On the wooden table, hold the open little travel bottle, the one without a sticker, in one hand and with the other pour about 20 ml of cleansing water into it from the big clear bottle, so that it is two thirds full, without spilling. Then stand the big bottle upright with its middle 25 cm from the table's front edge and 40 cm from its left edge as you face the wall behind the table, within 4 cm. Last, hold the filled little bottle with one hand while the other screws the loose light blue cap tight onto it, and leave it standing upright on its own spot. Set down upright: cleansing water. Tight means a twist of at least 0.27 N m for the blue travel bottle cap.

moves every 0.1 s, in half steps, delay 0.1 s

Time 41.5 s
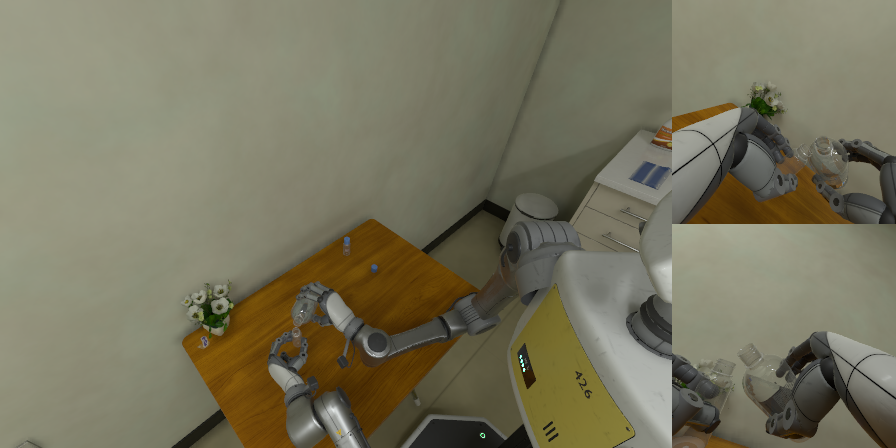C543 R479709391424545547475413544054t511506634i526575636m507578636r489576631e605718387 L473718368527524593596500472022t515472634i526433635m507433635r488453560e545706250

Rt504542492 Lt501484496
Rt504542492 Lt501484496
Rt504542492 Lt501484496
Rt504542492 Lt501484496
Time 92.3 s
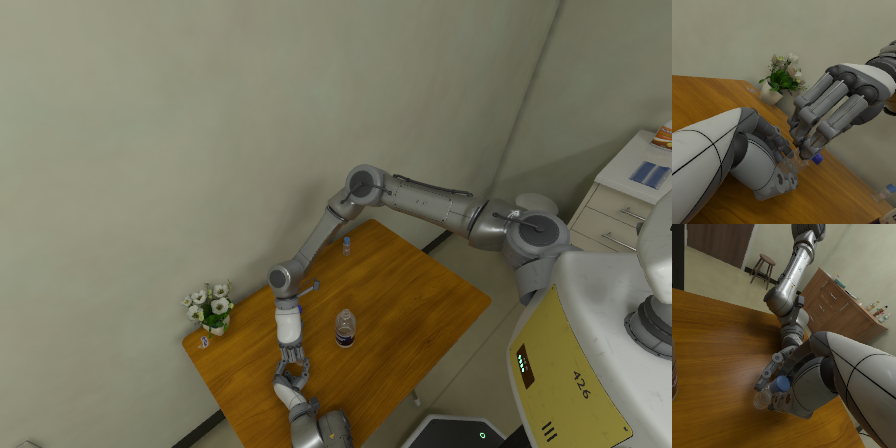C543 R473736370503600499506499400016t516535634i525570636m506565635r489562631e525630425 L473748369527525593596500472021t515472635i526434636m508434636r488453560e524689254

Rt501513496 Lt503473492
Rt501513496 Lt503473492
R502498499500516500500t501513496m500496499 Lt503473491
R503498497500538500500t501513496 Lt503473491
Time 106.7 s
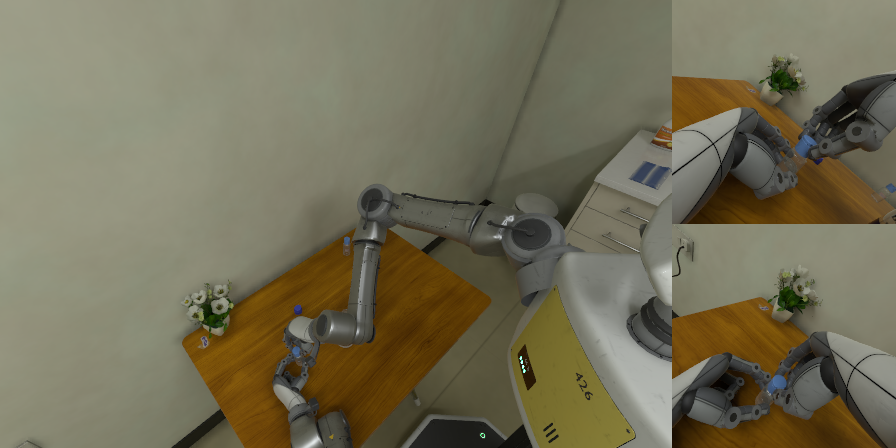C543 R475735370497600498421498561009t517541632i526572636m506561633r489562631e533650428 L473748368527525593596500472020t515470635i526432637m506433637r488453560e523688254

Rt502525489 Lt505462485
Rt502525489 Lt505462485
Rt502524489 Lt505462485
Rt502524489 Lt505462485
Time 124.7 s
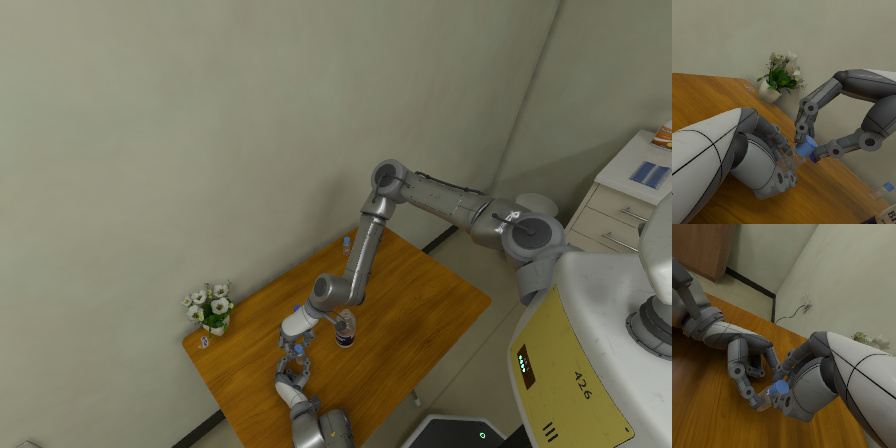C543 R474735371500600500407499464013t516535633i526563635m506564635r489558631e543638441 L474748370528524593596500472021t516467634i526429636m507430636r489453560e524689255

Rt503530488 Lt502475491
Rt503530488 Lt502475491
Rt503530488 Lt502475491
Rt503530488 Lt502475492
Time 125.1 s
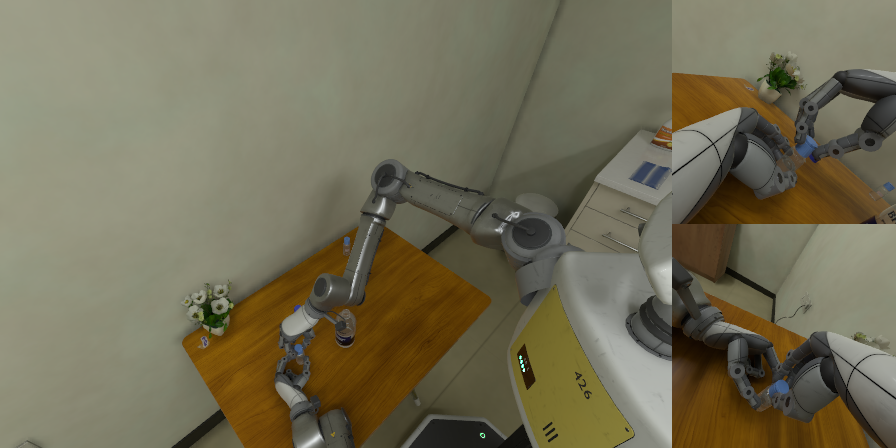C543 R474735371500600500407499464013t516535633i526563635m506564635r489558631e543638441 L474748370528524593596500472022t516467634i526429636m507430636r489453560e524689255

Rt503530488 Lt502475492
Rt503530488 Lt502475492
Rt503530488 Lt502475491
Rt503530488 Lt502475491
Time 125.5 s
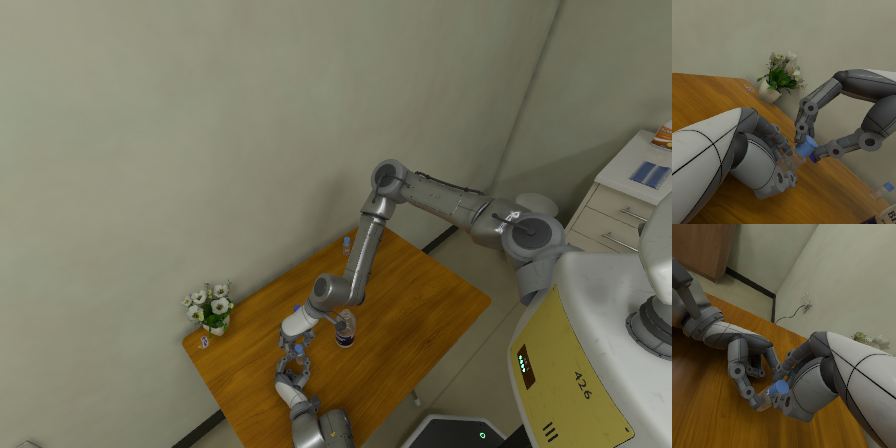C543 R474735371500600500407499464013t516535633i526563635m506564635r489558631e543638441 L474748370528524593596500472022t516468634i526429636m507430636r489453560e524689255

Rt503530488 Lt502475491
Rt503530488 Lt502475492
Rt503530488 Lt502475492
Rt503530488 Lt502475492
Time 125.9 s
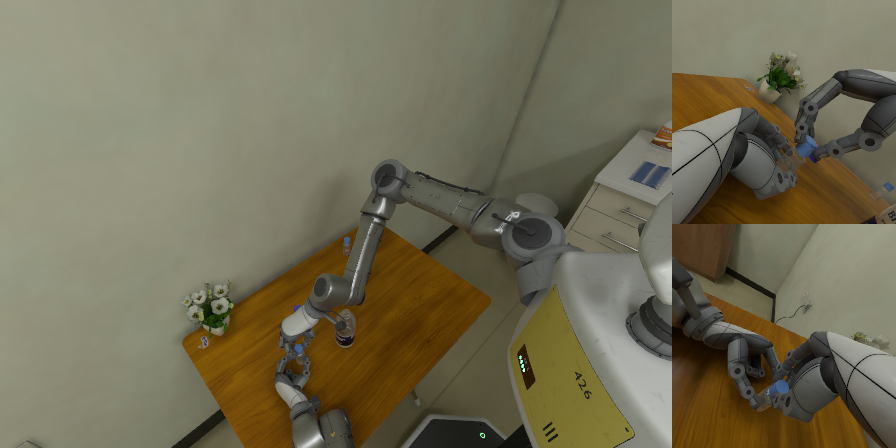C543 R474735371500600500407499464013t516535633i526563635m506564635r489558631e543638441 L474748370528524593596500472021t516467634i526429636m507430636r489453560e524689255

Rt503530488 Lt502475491
Rt503530488 Lt502475491
Rt503530488 Lt502475491
Rt503530488 Lt502475492
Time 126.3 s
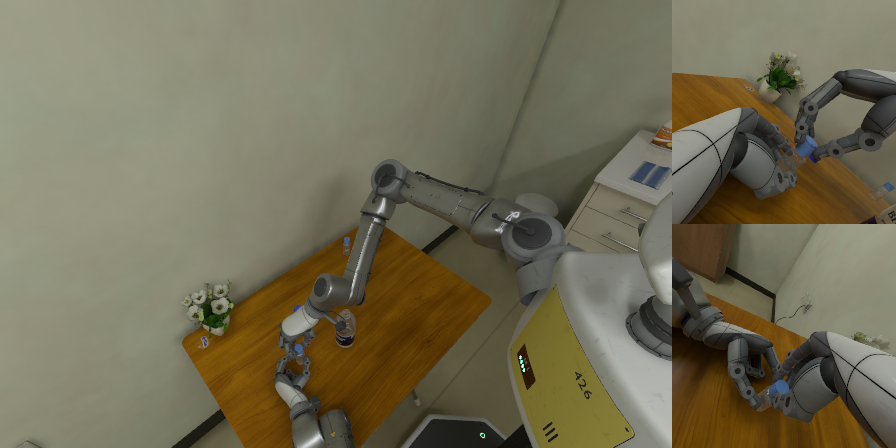C543 R474735371500600500407499464013t516535633i526563635m506564635r489558631e543638441 L474748370528524593596500472022t516467634i526429636m507430636r489453560e524689255

Rt503530488 Lt502475492
Rt503530488 Lt502475492
Rt503530488 Lt502475491
Rt503530488 Lt502475491
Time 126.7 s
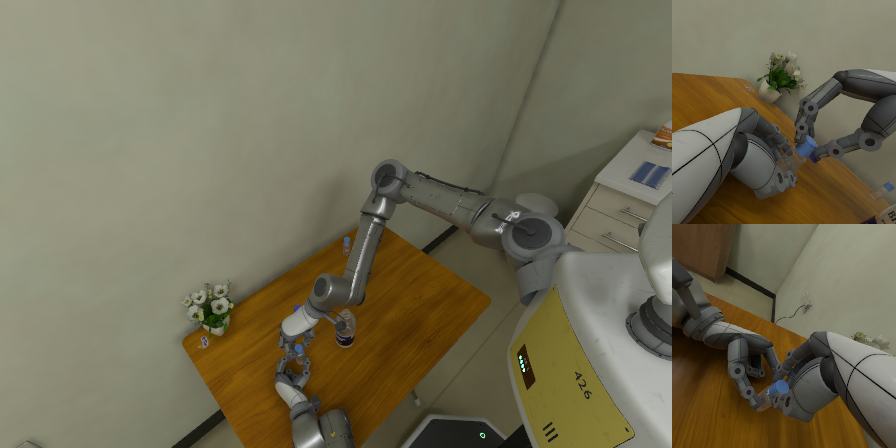C543 R474735371500600500407499464013t516535633i526563635m506564635r489558631e543638441 L474748370528524593596500472022t516468634i526429636m507430636r489453560e524689255

Rt503530488 Lt502475491
Rt503530488 Lt502475492
Rt503530488 Lt502475492
Rt503530488 Lt502475492
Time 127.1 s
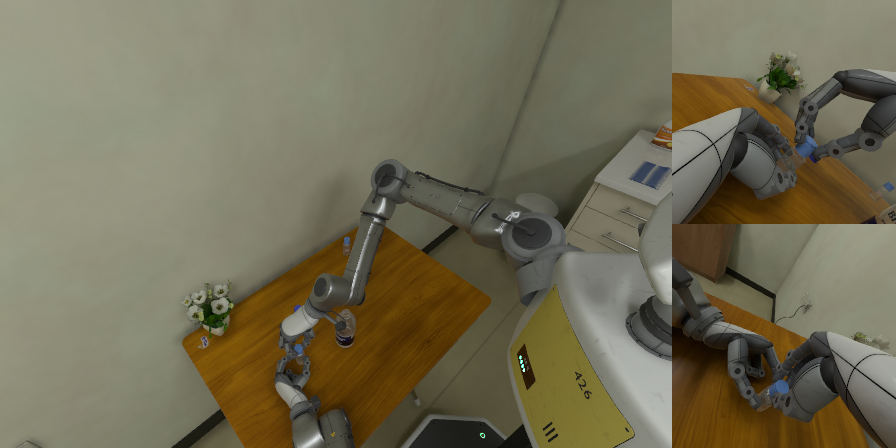C543 R474735371500600500407499464013t516535633i526563635m506564635r489558631e543638441 L474748370528524593596500472021t516467634i526429636m507430636r489453560e524689255

Rt503530488 Lt502475491
Rt503530488 Lt502475491
Rt503530488 Lt502475491
Rt503530488 Lt502475492
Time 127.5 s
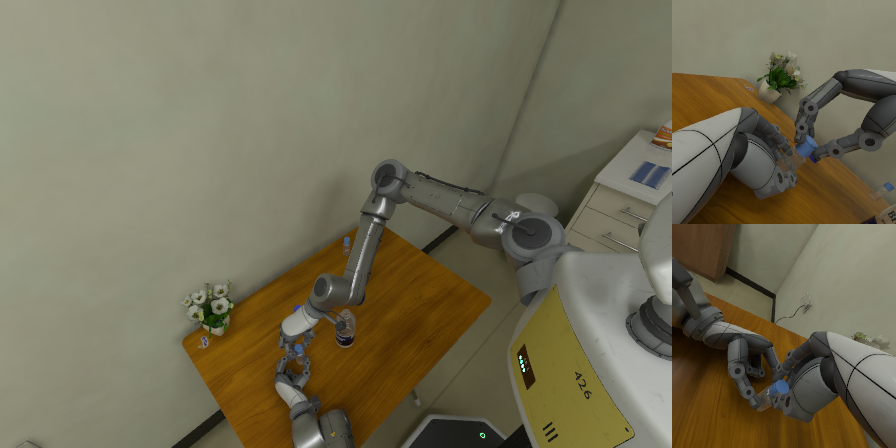C543 R474735371500600500407499464013t516535633i526563635m506564635r489558631e543638441 L474748370528524593596500472022t516467634i526429636m507430636r489453560e524689255

Rt503530488 Lt502475492
R506514500502504499500t503530488 Lt502475492
R506514500502508499500t503530488 Lt502475491
R506516500500512500500t503530488 Lt503475491
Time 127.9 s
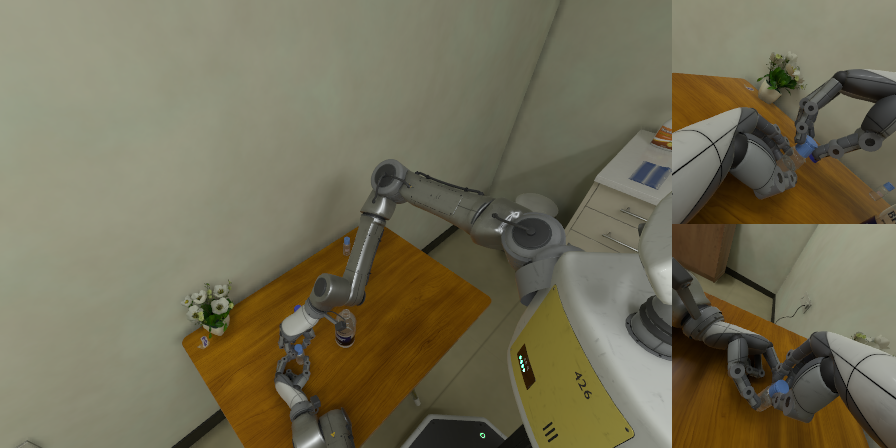C543 R474735371499600500406500465013t516535633i526563635m506564635r489558631e543638441 L474748370528524593596500472022t516468634i526429636m507430636r489453560e524689255

R506516500500518500500t503530488 Lt503475491
R507514502502524499500t503530488 Lt502475492
R507514502502524499500t503530488 Lt502475492
R507514502502522499500t503530488 Lt502475492
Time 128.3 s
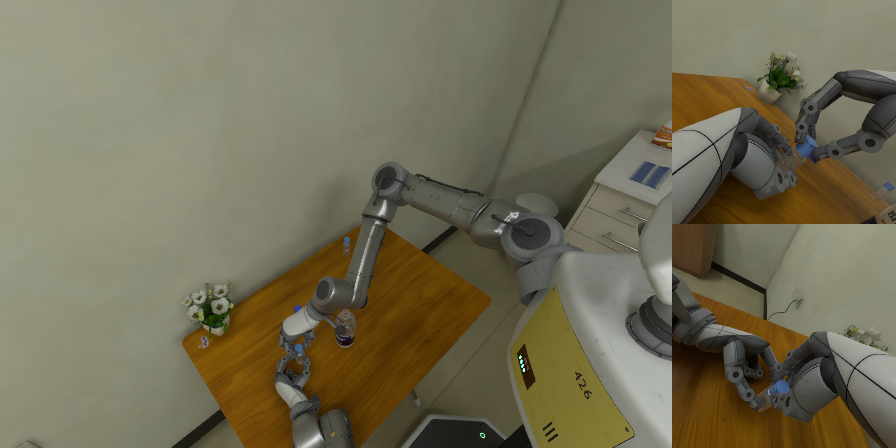C543 R474735371499600500403499475013t516535633i526563635m506565635r489558631e543640440 L474748370528524593596500472022t516467634i526429636m507430636r489453560e524689255

Rt503530488m500490496 Lt502475491
R505514503500508497500t503530488 Lt503475491
Rt503530488 Lt503475491
Rt503530488 Lt502475491
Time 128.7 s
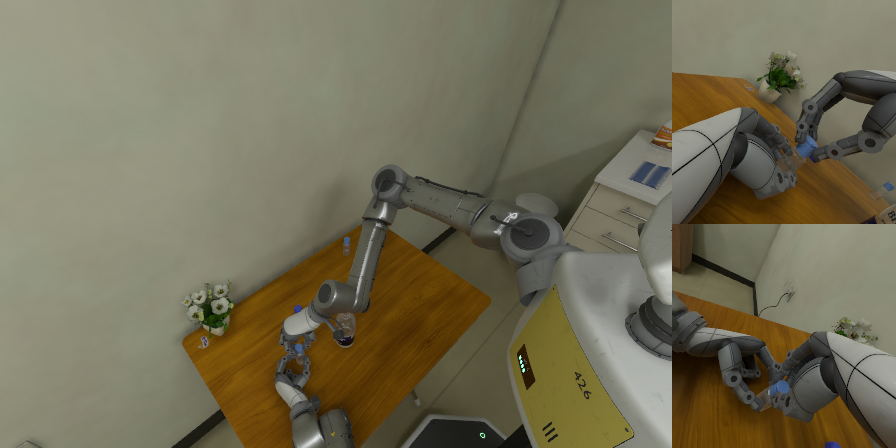C543 R474735371499600499401499485013t516535633i526562635m506565635r489558631e543642440 L474748370528524593596500471022t516467634i526429636m507430636r489453560e524689255

R506514500t503530488 Lt502475492
Rt503530488 Lt502475492
Rt503530488i496484494 Lt502475492
Rt503530488 Lt502475491
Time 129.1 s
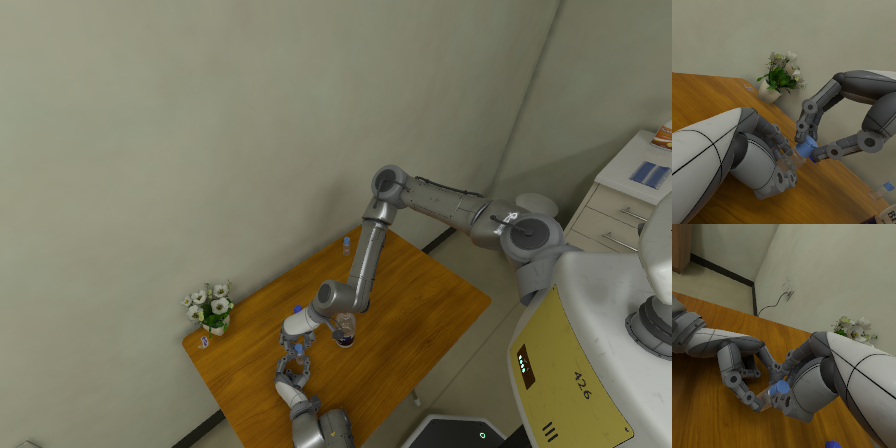C543 R474735371499600499401499485013t516535633i526562635m507565635r489558631e543642440 L474748370528524593596500471022t516467634i526429636m507430636r489453560e524689255

R507514502502502499500t503530488 Lt503475491
Rt503530488 Lt502475491
Rt503530488 Lt502475491
Rt503530488 Lt502475492
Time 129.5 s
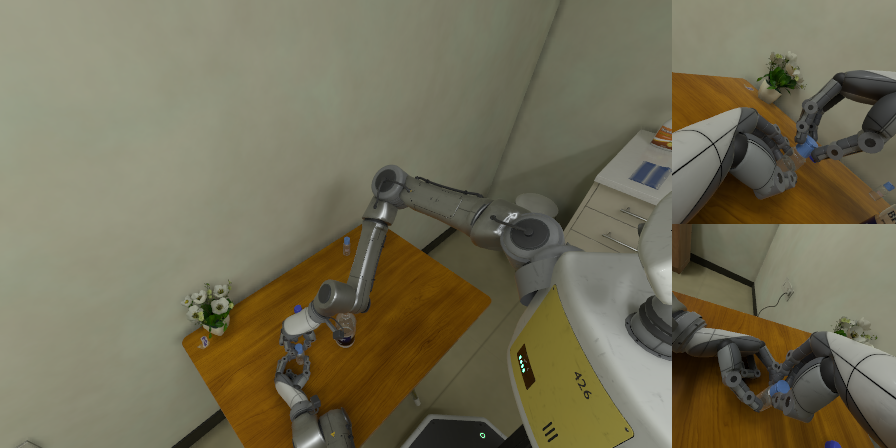C543 R474735371499600500401499485013t516535633i526562635m507565635r489558631e543642440 L474748370528524593596500471022t516467634i526429636m507430636r489453560e524689255

Rt503530488 Lt502475492
Rt503530488 Lt502475492
Rt503530488 Lt502475491
Rt503530488 Lt503475491
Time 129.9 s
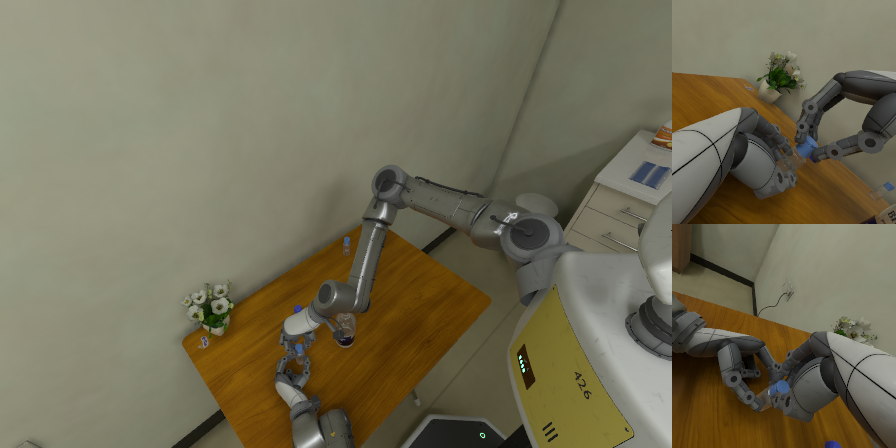C543 R474735371499600500401499485013t516535633i527562635m507565635r489558631e543642440 L474748370528524593596500471022t516468634i526429636m507430636r489453560e524689255

Rt503530488 Lt503475491
Rt503529488 Lt502475491
R502498499500500500500t503529488 Lt502475492
Rt503529488 Lt502475492
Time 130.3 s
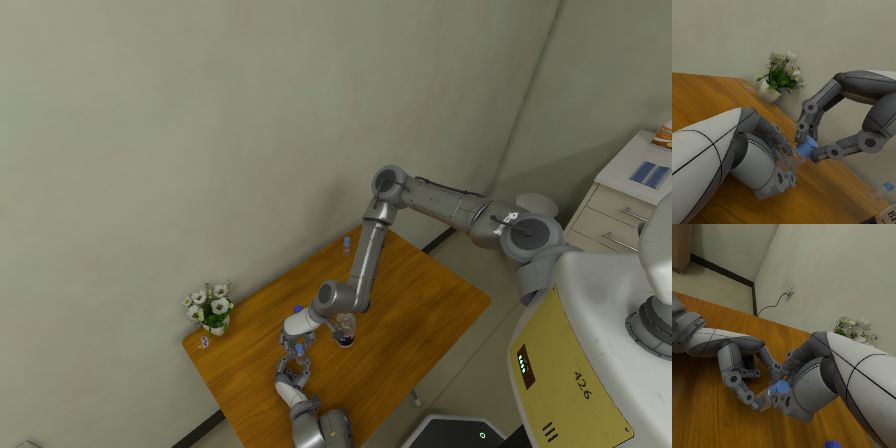C543 R474735371499600500401499485013t516535633i527562635m507566635r489558631e543642440 L474748370528524593596500471022t516467634i526429636m507430636r489453560e524689255

Rt503529488 Lt502475491
Rt503529488i496483493m499489495 Lt503475491
Rt503529488 Lt503475491
R502498499500500500500t503529488 Lt502475492
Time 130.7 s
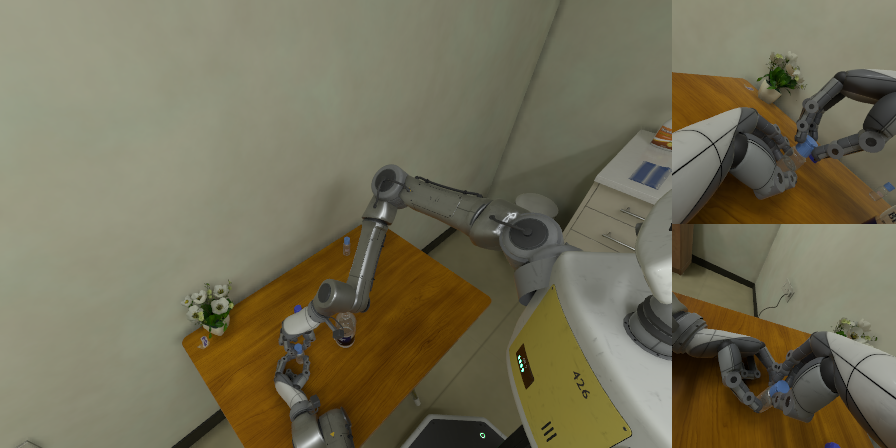C543 R474735371499600499401498484013t516535633i527563635m507566635r489558631e544642440 L474748370528524593596500471022t516467634i526429636m507430636r489453560e524689255

Rt503529489 Lt502475492
R502498499t503529489 Lt502475492
Rt503529488 Lt502475491
R502498499500500500500t503529488 Lt502475491
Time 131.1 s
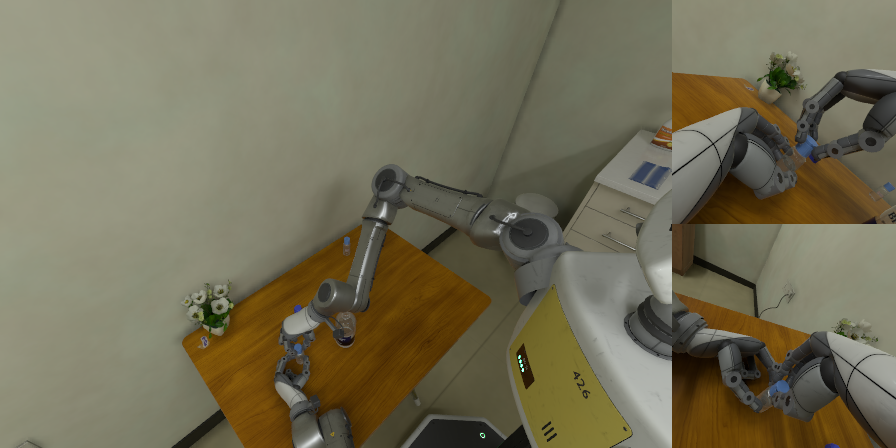C543 R474735371498600499401498483013t516535633i527562635m506566635r489558631e544642440 L474748370528524593596500472022t516467634i526429636m507430636r489453560e524689254

Rt503529488 Lt502475491
Rt503528488 Lt502475492
Rt503528488 Lt502475492
Rt503524491i496486494m500490496 Lt502475492
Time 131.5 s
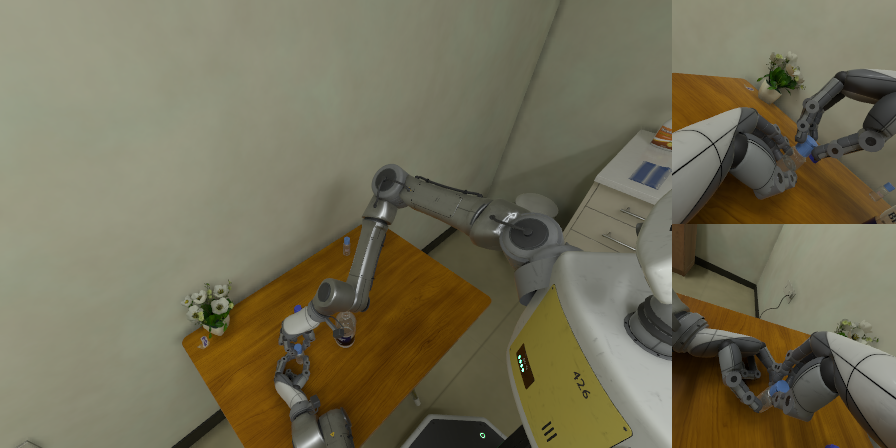C543 R474735371499600499402498482013t516536634i527562635m506566635r489558631e544642441 L474748370528524593596500472021t516467634i526429636m507430636r489453560e524689254

Rt501511497i498494498m500496499 Lt502481494i498512496m499510495r500501502
Rt500499500i500501500m500501500 Lt500497498i499500498m500500498r500503506
Rr500501500 Lt498510500i500491499m500491499r500501507
Rm500500499r500502500 Lt498513500i500490499m500489500r500503508
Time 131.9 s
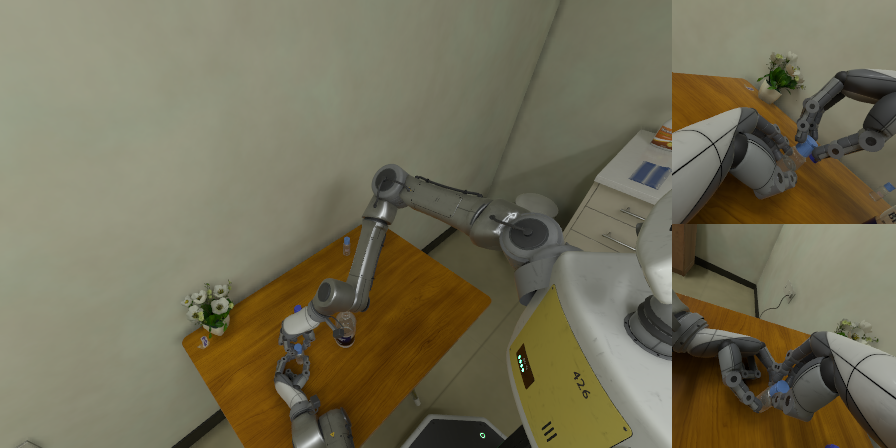C543 R474735371499600499402498483015t516534634i527563635m506567636r489558631e544642441 L474748370528524593596500472023t516468634i525428636m507429635r489454563e524689254

Rt500500499i500501500 Lt498514501i500490500m500490501r500501506
Rt500499500i500503500m500501500r500503500 Lt499506500i500496500m500496500
Rt499495500i500508500m500506500r500507500 Lt500501500
Rt498491500i499512500m500510500r500509500 L503496500
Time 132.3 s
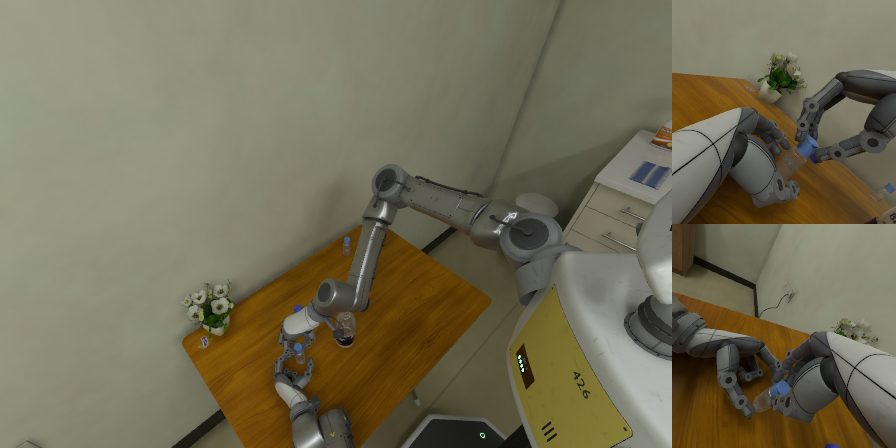C543 R474735371499600499401498483018t516533634i527565635m506569635r489561631e544642441 L474748370527524593596500472047t513481634i525418635m507418635r489457571e524689254

Rt498490500i498512500m500511500r500513500 Li500501500
Rt499494500m501505500r500511500
Rr500509500
L503496497
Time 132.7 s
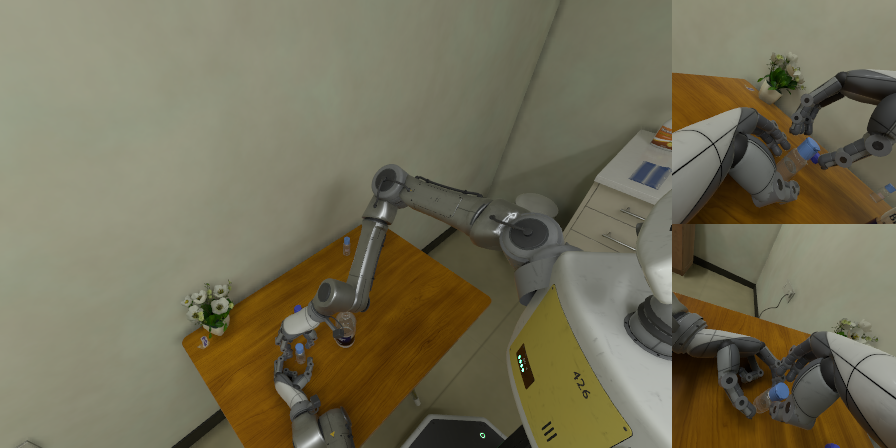C543 R474735371499600499401498483040t514523634i526578635m506580635r489574631e544642440 L474748370527524593596500472046t514480634i525418635m507418635r489456571e524689254

R504504499502502499500 L501494486
R507512502503504497500 L496490471
R508510503503504497500i499500500 L490484455
R506500500503502497500 L488478447498500501500
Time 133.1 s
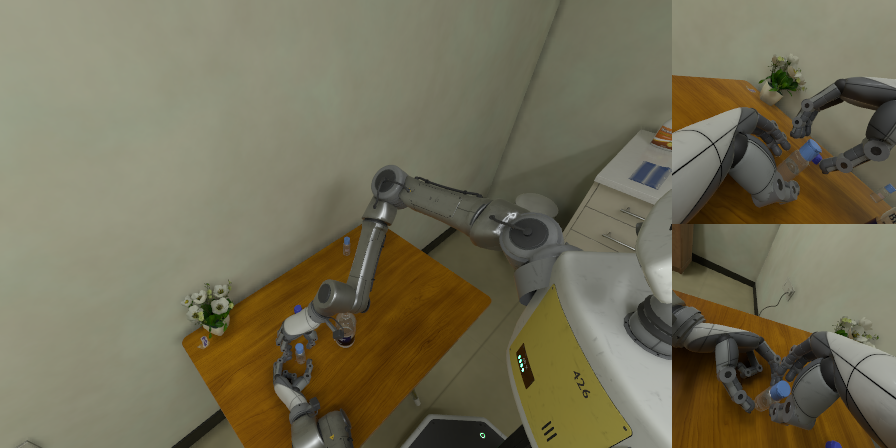C543 R474736372500600500401500485041t514522634i525579635m507579635r489579631e543643440 L473748367527524593596500472046t514480634i525419635m507418635r489456571e523689251

L487472442494500502500
L488464447491500502500
L494462460491502502500
L498460467490502504500
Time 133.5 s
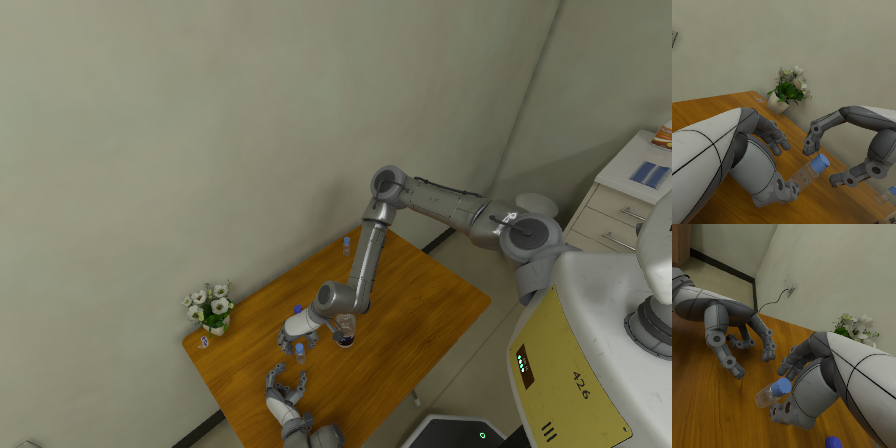C543 R475737372501600501401501485041t514522634i525579635m507579635r489579631e543642440 L469743356526528592596500473046t514480634i525419635m507418635r489456571e524689238

L498462467488502505500
L496468461487498503500
L492460467487500503500
L490452458481500506500
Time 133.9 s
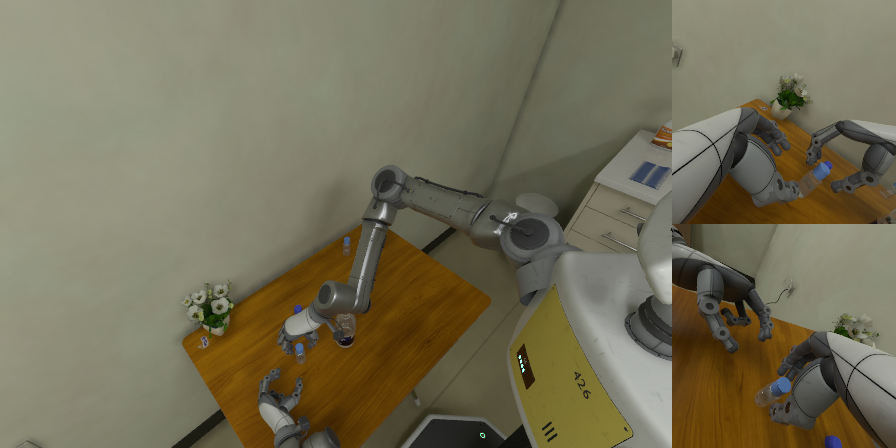C543 R475737372501600501401501486041t514522634i525579635m507579635r489579631e543642440 L468736350526536589596500472046t514480634i525419635m507418635r489456571e537700233

R502498499 L489446454480500507500
L491456463484500506500
L496472477490500504500
L499486490
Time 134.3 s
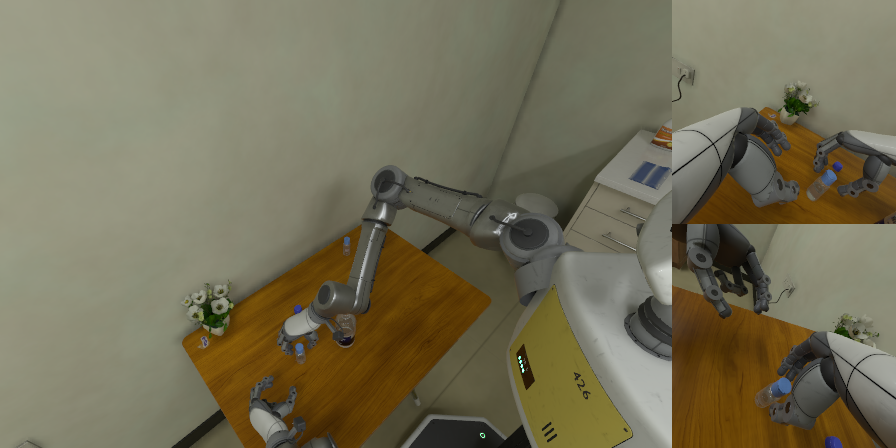C543 R475737372501600501401501485041t514522634i525579635m507579635r489579631e543642440 L465727340524550583596500472046t514480634i525419635m507418635r489456571e539701227

hold
hold
hold
hold
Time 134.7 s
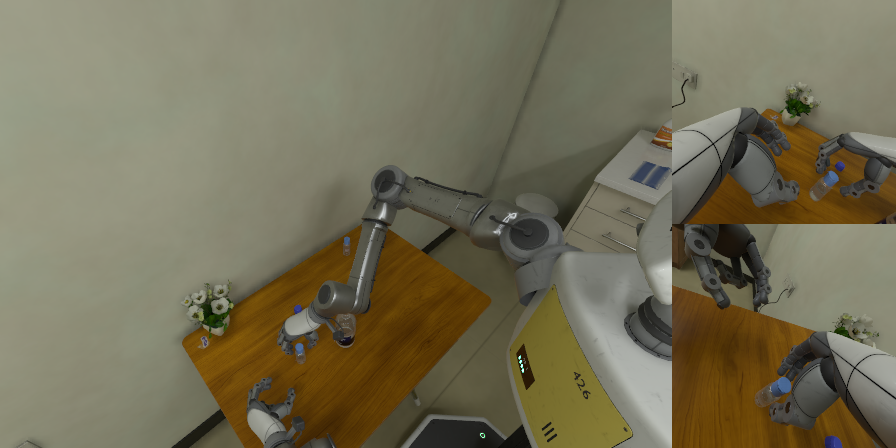C543 R475737372501600501401501486041t514522634i525579635m507579635r489579631e543642440 L465725339524552582596500472046t514480634i525419635m507418635r489456571e539700226

hold
hold
L503500500
hold
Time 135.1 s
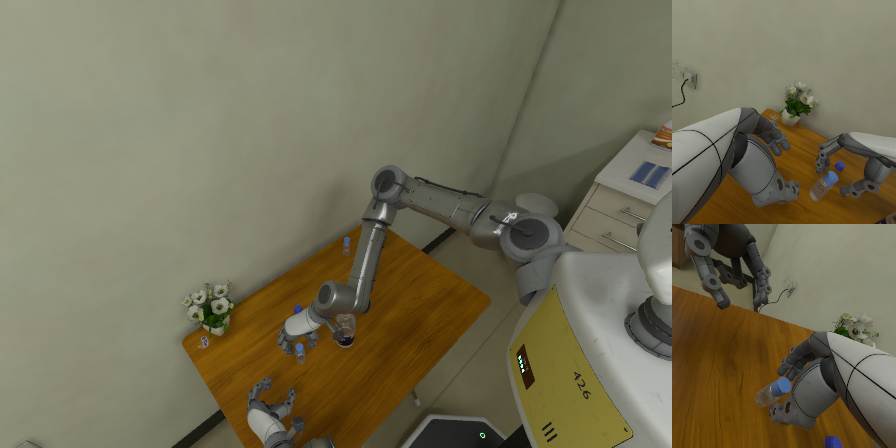C543 R475737372501600501401501486041t514522634i525579635m507579635r489579631e543642440 L465725339524552582596500472046t514480634i525419635m507418635r489456571e539700226

hold
Rm500499500
Rt501503500i500497500m500495500r500497500
Rt501504500i500496500m500495500r500496500
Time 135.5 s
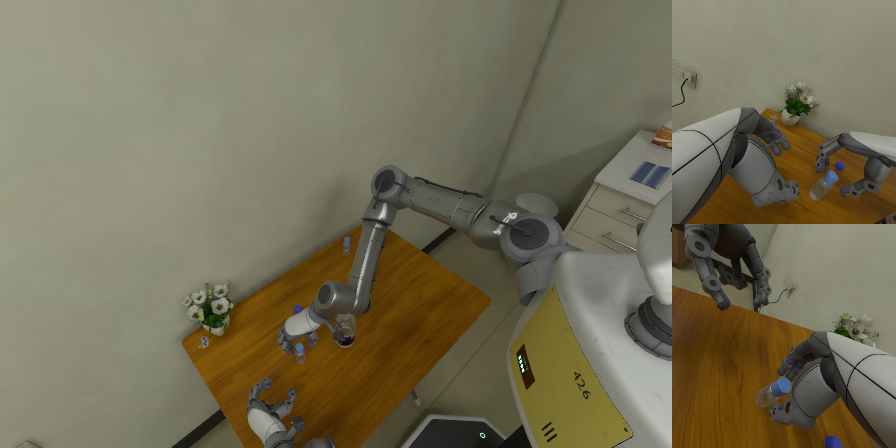C543 R475737372501600501401501486041t514522634i525579635m507579635r489579631e543642440 L465726339524552582596500472046t514480634i525419635m507418635r489456571e539700226

Ri500496500m500495500r500496500
Rt500503500i500496500m500495500r500496500
Rt500503500i500496500m500495500r500496500
Rt500503500i500496500m500495500r500496500
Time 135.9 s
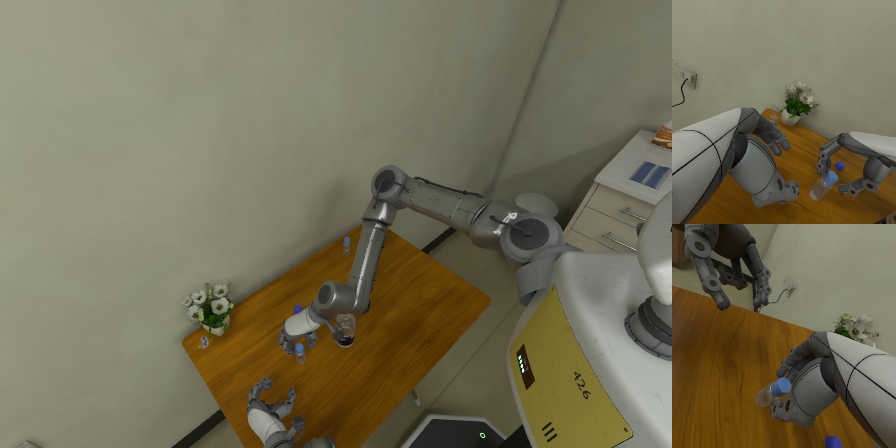C543 R475737372501600501401501486031t515526634i524574635m507572635r489574631e543642440 L465726339524552582596500472046t514480634i525419635m507418635r489456571e539700226

Rt500503500i500496500m500495500r500496500
Rt500503500i500496500m500495500r500496500
Rt501503500i500496500m500494500r500496500
Rt501504500i500496500m500494499r500496500
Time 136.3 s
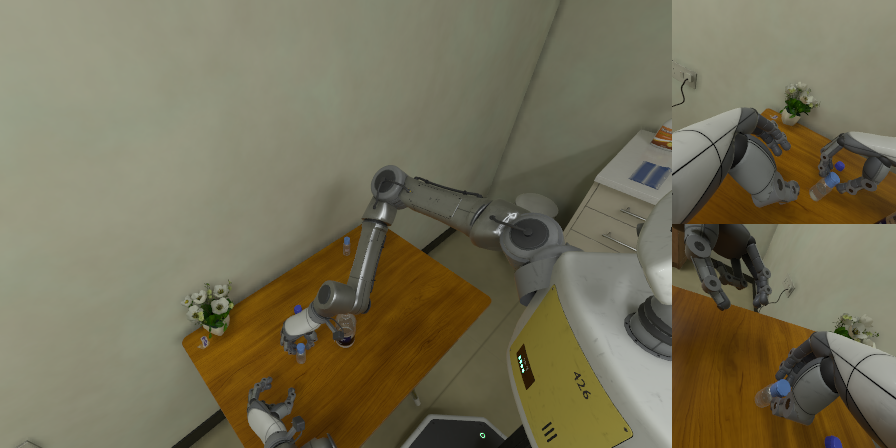C543 R475737372501600501401501486022t515530634i524569635m507566636r489569631e543642440 L465726339524552582596500472046t514480634i525419635m507418635r489456571e539700226

Rt500499500i500496500m500500499r500496500
Ri500495500r500496500
Rt500503500i500499500m500498500r500495500
Rt501511498i500498499m500495499r500495500
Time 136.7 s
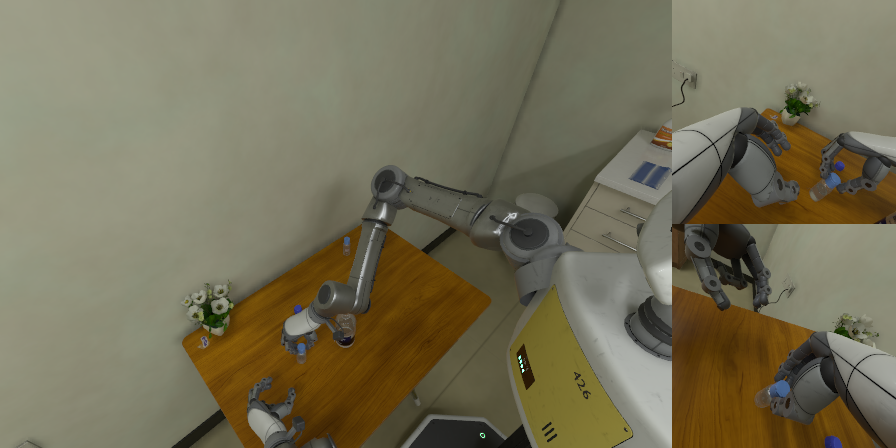C543 R475737372501600501401501486020t515529634i525565636m507564635r489564631e543642440 L465726339524552582596500472046t514480634i525419635m507418635r489456571e539700226

Rt501513497i500497498
Rt501511497i499496498
R503486497t501511497i499494498m499495498
R503466497498500501500t501512497i499493498m499494498
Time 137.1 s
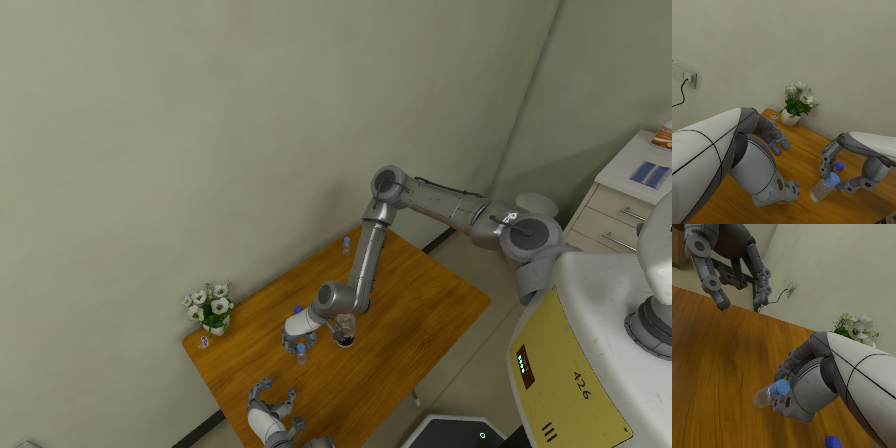C543 R475737372501600501401501486017t516532634i525566635m507564636r489559631e543642440 L465726339524552582596500472046t514480634i525419635m507418635r489456571e539700226

R504440505498502501500t501512497
R506420513498504501500t501512497e510442518
R513426539500512500500t501513496i499492497m500494497e526440527
R522448571500524500500t501515496i498491497e547454536
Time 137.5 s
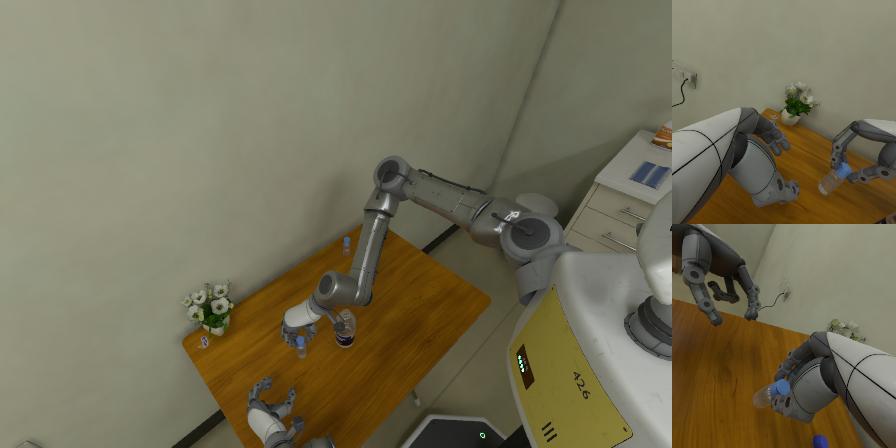C543 R476725374500600500401500487016t516532634i525565635m506563636r489559631e545635443 L465726339524552582596500472046t514480634i525419635m507418635r489456571e539700226

R529470594500532500500t501517495i498490497m500493497e556464536 L502498499
R531484603500534500500t501517495
R531492603500534500500t501517495
R530494601502534499500t501516495i499491497
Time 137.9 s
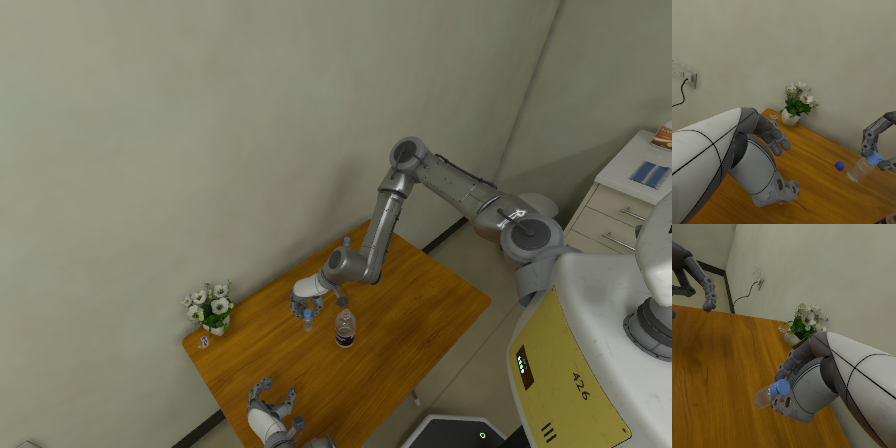C543 R481718392499600499400500508016t516532634i525565635m506563636r489559631e557626451 L465726339524552582596500472046t514480634i525419635m507418635r489456571e539701226

R530494601502534499500t500511497i499493498m500495498e551476522
R533494601500534500500t500512497e547472515
R534494603500534500500t500511497
R537496600502532499500t500511497
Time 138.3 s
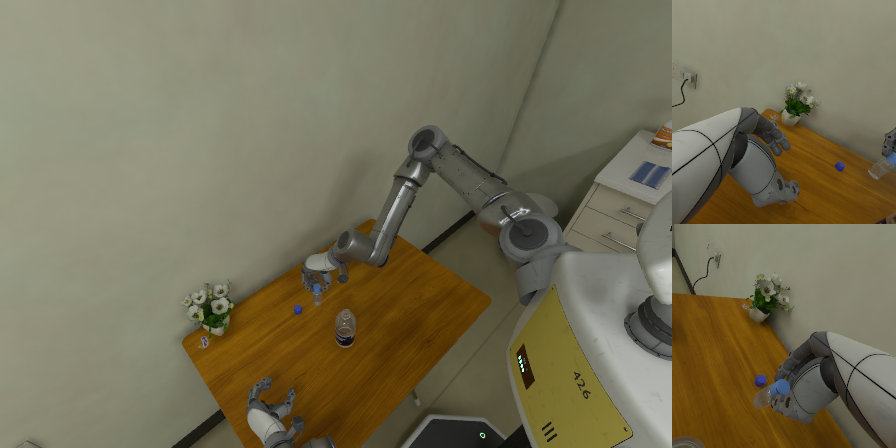C543 R486717412500600499405500530016t516532634i525565635m506563636r489559631e570620456 L465726339524552582596500472046t514480634i525419635m507418635r489456571e539700226

R538496602502530499500t500512497
R541496599503528500500t500512497
R541496599501528502500t500512497
R544498597500526500500t500512497m500494497
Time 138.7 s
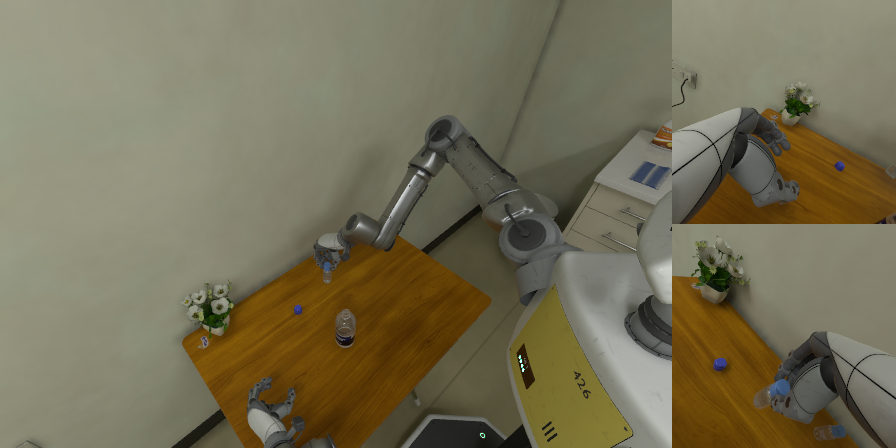C543 R494717434500600499414500551016t516532634i525565636m506563636r489559631e581615459 L465726339524552582596500472046t514480634i525419635m507418635r489456571e539700226

R547500597502526499500t500512497
R549500595502524499500t500512497
R549500595500522500500t500512497m500495498
R550500594501522502500t500512497
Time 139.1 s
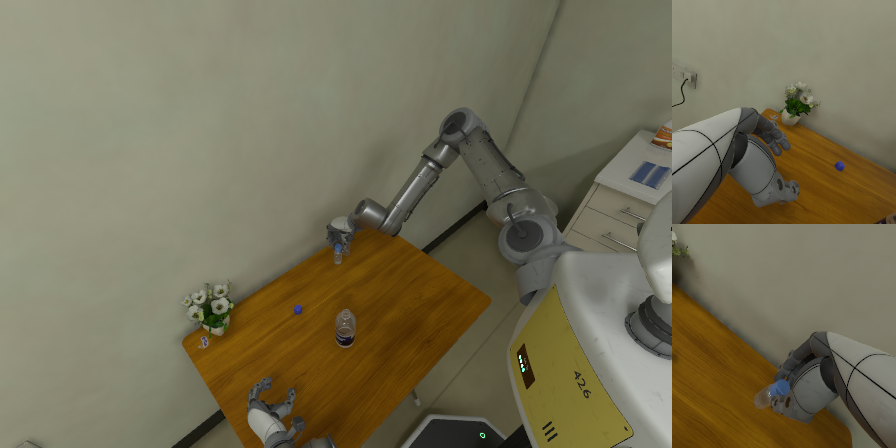C543 R504717455500600499426500567016t515532634i525565635m507563635r489559631e590610459 L465726339524552582596500472046t514480634i525419635m507418635r489456571e539700226

R552500596503524500500t500512497
R550502594502522499500t500513496
R547512587500520500500t500513496
R542526575500518500500t500514496i499492497m500494497e493508501
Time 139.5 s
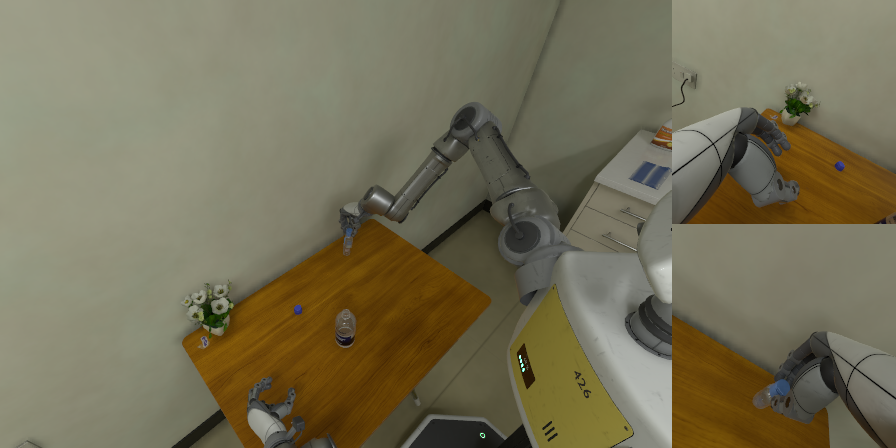C543 R515718479500600499439501580016t515532634i525565635m507563636r489559631e596607459 L465726339524552582596500472046t514480634i525419635m507418635r489456571e539700226

R529546552503512500500t500516496i499491497m500493497
R514562525503506500500t500517495i498490496
R508564506t501517495
R504550499t501517495
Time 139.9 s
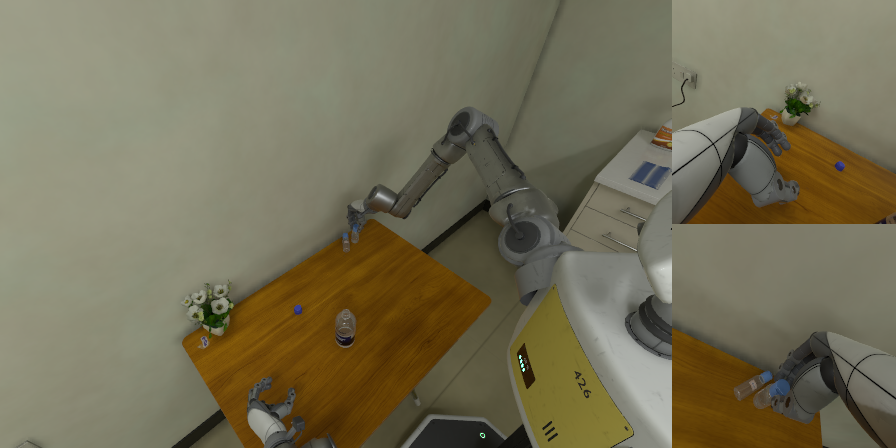C543 R521726490500600499447500585016t516532634i525565635m507563636r489559631e594611460 L465726339524552582596500472046t514480634i525419635m507418635r489456571e539700226

R502534496t500516495i499491497
R502520496t500511497i499494498m499494497
R502508499t500511497
Rt500512497
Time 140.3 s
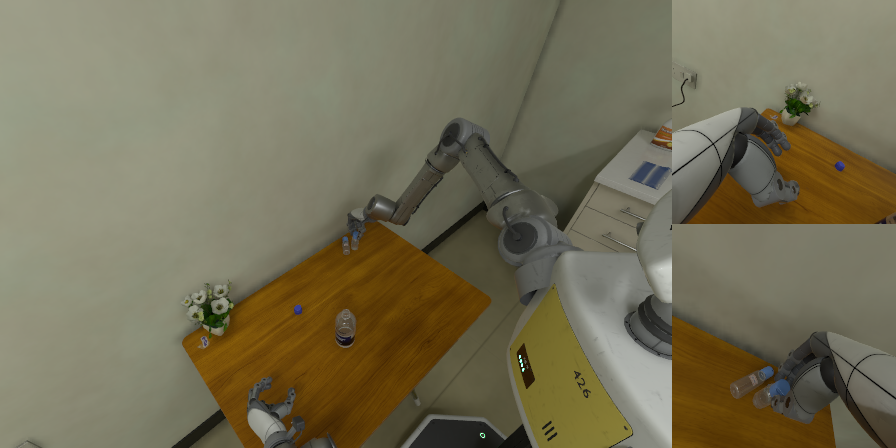C543 R522737491500600500447500585016t515532634i525565635m507563636r489559631e591618460 L465726339524552582596500472046t514480634i525419635m507418635r489456571e539700226

Rt500512497m500495498
R502500496t500512497
Rt500512497
Rt500513497i499493498
